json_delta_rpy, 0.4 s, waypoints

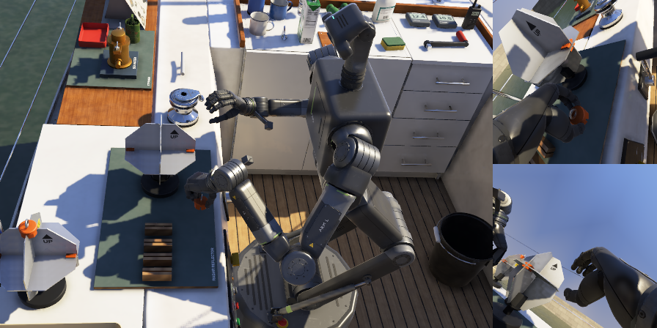R 377 -160 181, 86 47 -20, 13 18 98, 40, tips 15 19 124, 21 74 125, 4 74 125, -13 75 122, -27 76 109. L 419 131 89, 0 0 -100, -71 70 0, 33, tips 15 -22 124, 25 -70 125, 5 -70 125, -10 -41 57, -21 -41 52. Base. Camera 530 1277 1359, -14 -71 -69, -99 9 11

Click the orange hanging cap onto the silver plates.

{"right": {"position": {"x": 0.3, "y": -0.2, "z": -0.2}, "rotation": {"roll": -0.1, "pitch": 0.0, "yaw": 0.0}, "grip": 0.43, "thumb": {"thumb_x": 0.0, "thumb_y": 0.1, "thumb_z": 0.0}, "index": {"index_x": 0.3, "index_y": -0.1, "index_z": 0.0}, "middle": {"middle_x": 0.0, "middle_y": 0.2, "middle_z": 0.1}, "ring": {"ring_x": 0.0, "ring_y": 0.2, "ring_z": 0.0}, "little": {"little_x": 0.0, "little_y": 0.2, "little_z": 0.0}}, "left": {"position": {"x": -2.8, "y": 3.7, "z": 103.1}, "rotation": {"roll": 0.0, "pitch": 0.2, "yaw": -0.8}, "grip": 0.19, "thumb": {"thumb_x": 4.8, "thumb_y": -40.6, "thumb_z": -16.5}, "index": {"index_x": -3.2, "index_y": 20.5, "index_z": -6.3}, "middle": {"middle_x": 0.2, "middle_y": 20.6, "middle_z": -8.2}, "ring": {"ring_x": -0.8, "ring_y": -1.7, "ring_z": -1.0}, "little": {"little_x": 0.3, "little_y": 0.0, "little_z": 0.1}}, "base": {"forward": -0.1, "left": -0.1, "turn_left": 0.0}}
